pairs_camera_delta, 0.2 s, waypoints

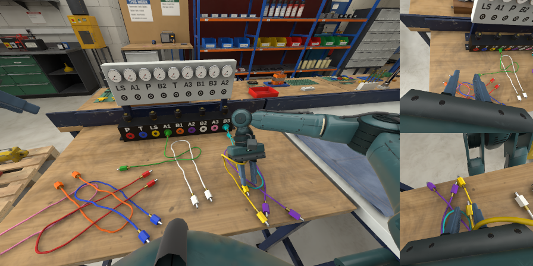R 163 159 446, 11 99 3, -98 12 -13, 26. L -423 -60 319, 7 30 95, 99 7 -9, 32. Base. Camera 456, 0 -77 -63

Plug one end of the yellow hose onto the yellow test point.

R: position x=-3 y=+9 z=+13 rotation rx=-0.6 ry=-1.3 rz=-1.3 | L: position x=+0 y=+1 z=+0 rotation rx=+0.1 ry=-0.5 rz=+0.0 | base forward=+0 left=+0 turn_left=+0.0
